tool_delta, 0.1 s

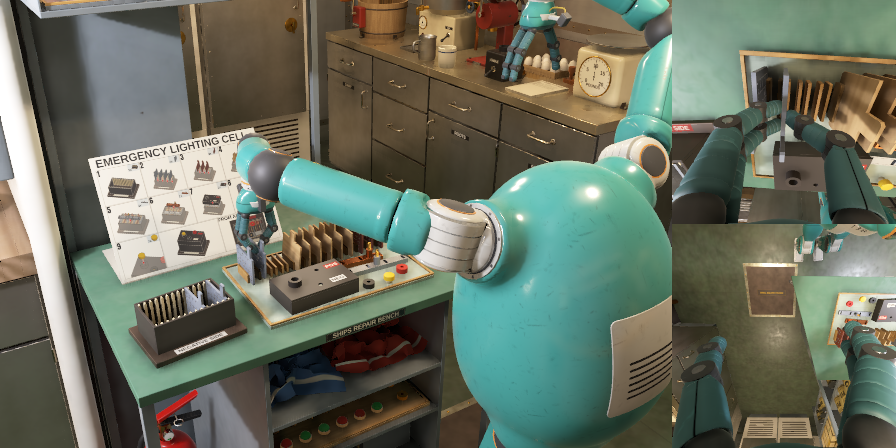R 434 386 1538, 0 100 0, -84 0 -55, 126, tips 0 -75 146, 12 74 147, -12 74 147. L -193 760 1420, -3 100 -3, 87 4 49, 0, tips 0 8 145, 12 -8 146, -12 -8 146. Base. Camera 843, -1 45 89, 100 1 0

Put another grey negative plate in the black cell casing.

R500500500 L500499489500500500501t500481489i500515493m500516493
